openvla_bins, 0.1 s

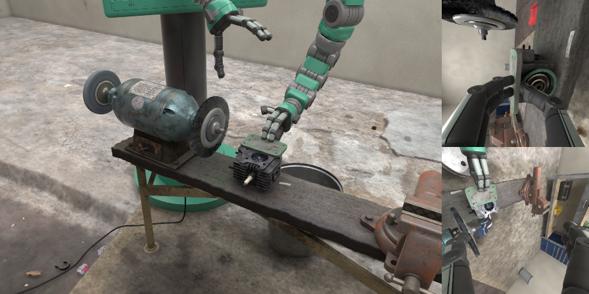R 51 -221 894, 46 88 -7, 59 -36 -72, 126, tips 0 -85 140, 12 84 141, -12 84 140. L 136 -21 1039, -51 62 -60, 11 74 67, 2, tips 0 11 146, 12 -8 146, -12 -8 147. Camera 1059, 0 -85 -53

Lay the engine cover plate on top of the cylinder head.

128 128 128 128 128 128 254 128 128 128 128 128 128 128 128 128 128 128 128 128 128 128 13 128 132 129 128 124 129 128 125 129
